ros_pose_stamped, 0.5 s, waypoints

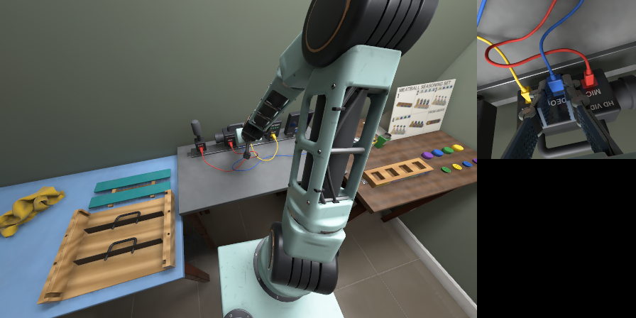R 551 11 80, 58 4 -82, -6 100 0, 20. Camera -4 122 640, 63 -11 -77, -17 -99 0
pose: {position: {x: 0.5513, y: 0.0105, z: 0.0797}, orientation: {x: -0.029, y: 0.953, z: 0.012, w: 0.303}}
gripper: {position: 0.0199}

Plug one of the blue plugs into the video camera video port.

pose: {position: {x: 0.5683, y: 0.0124, z: 0.0793}, orientation: {x: -0.029, y: 0.953, z: 0.012, w: 0.303}}
gripper: {position: 0.0001}
